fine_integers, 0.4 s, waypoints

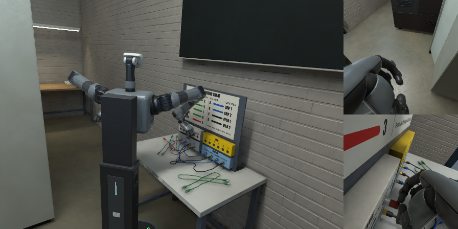R 488 -362 151, 24 -24 -94, -72 -70 0, 0, tips 15 41 109, 25 56 108, 6 44 71, -13 41 63. L 372 418 224, 23 44 -87, 97 -4 24, 8, tips 17 -29 107, 25 -64 108, 6 -43 74, -13 -40 67. Base. Camera -1197 -506 807, 94 18 -27, 20 -98 6
48836,-36177,15057,27355,-11599,4798,0,1517,4076,10851,2474,5561,10787,560,4393,7075,-1322,4060,6277,37173,41751,22396,-20340,-20629,-7452,760,1705,-2930,10740,2548,-6352,10839,560,-4329,7446,-1307,-3988,6671,0,0,0

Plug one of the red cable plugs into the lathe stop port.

48559,-35826,15057,27372,-11600,4699,0,1797,4599,10538,2493,5213,10674,560,4390,7046,-1324,4059,6288,37226,41768,22345,-20404,-20619,-7502,810,1662,-2871,10766,2557,-6347,10843,560,-4330,7457,-1303,-3984,6732,-10,0,-8
